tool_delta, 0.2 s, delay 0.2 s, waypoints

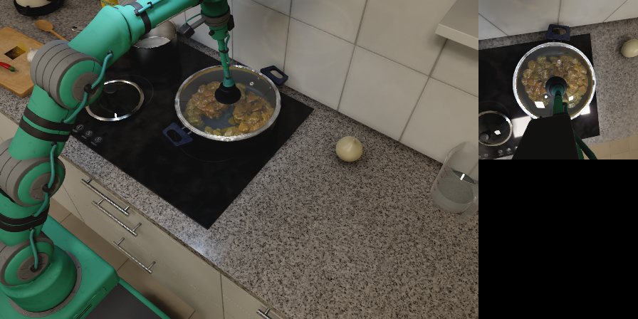R -26 833 895, 12 99 1, 80 -10 -60, 40. Camera 974, 0 80 60, 100 0 0

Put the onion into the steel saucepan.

R503576496505515502500
